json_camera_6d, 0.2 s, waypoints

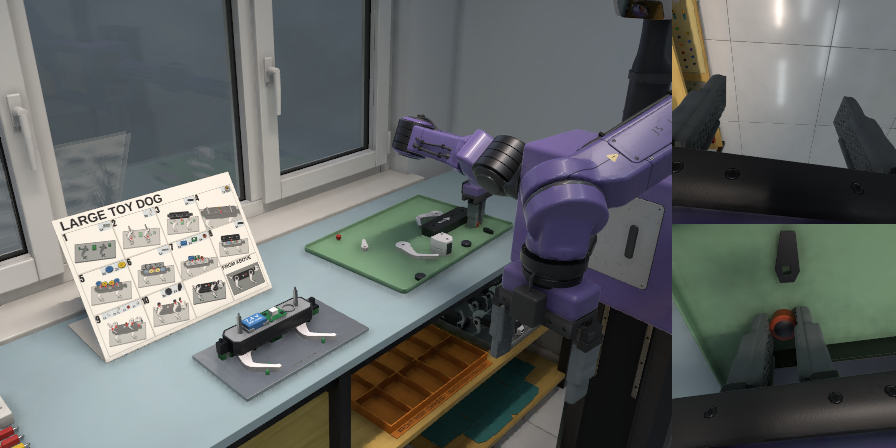R 411 -9 1778, 1 91 41, -68 31 -67, 22. L 237 167 710, 1 91 41, 60 32 -73, 94. Base. Camera 1461, -1 -91 -41
{"right": {"position": [0.411, -0.009, 1.778], "rotation": [0.737, 0.273, -0.618, -0.676, 0.307, -0.670], "gripper": 0.022}, "left": {"position": [0.237, 0.167, 0.710], "rotation": [0.801, -0.249, 0.544, 0.598, 0.322, -0.734], "gripper": 0.094}, "base": [0.000, 0.000, 0.000]}

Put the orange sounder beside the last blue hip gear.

{"right": {"position": [0.409, -0.020, 1.772], "rotation": [0.737, 0.273, -0.618, -0.676, 0.307, -0.670], "gripper": 0.000}, "left": {"position": [0.237, 0.167, 0.710], "rotation": [0.801, -0.249, 0.544, 0.598, 0.322, -0.734], "gripper": 0.094}, "base": [0.000, 0.000, 0.000]}
